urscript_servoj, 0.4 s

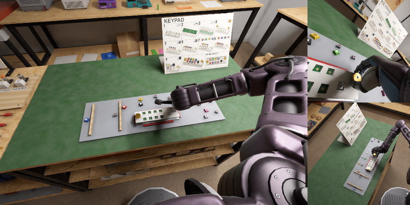R joints 89 65 -119 129 34 -80 115, 421 -272 46, 0 2 -100, 80 -60 -1, 18, tips 12 23 104, 20 53 105, 5 54 105, -9 36 47, -18 35 42. Torso joints 720. Base. Head -24 52. Camera 119 -35 554, 57 -25 -78, -40 -92 0
servoj([1.5483, 1.1425, -2.0682, 2.2478, 0.5939, -1.3962, 2.0107])
rq_move(200)
set_thumb([0.012, 0.023, 0.104])
set_index([0.020, 0.053, 0.105])
set_middle([0.005, 0.054, 0.105])
set_ring([-0.009, 0.036, 0.047])
set_little([-0.018, 0.035, 0.042])
set_torso([0.720])
set_base([0.000, 0.000, 0.0000])
set_head([-0.4125, 0.9003])

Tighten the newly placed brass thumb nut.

servoj([1.6002, 1.1148, -2.1203, 2.2418, 0.6242, -1.4152, 2.0443])
rq_move(246)
set_thumb([0.017, 0.034, 0.102])
set_index([0.019, 0.048, 0.104])
set_middle([0.005, 0.049, 0.103])
set_ring([-0.009, 0.035, 0.047])
set_torso([0.718])
set_base([0.000, 0.000, 0.0002])
set_head([-0.4099, 0.9005])
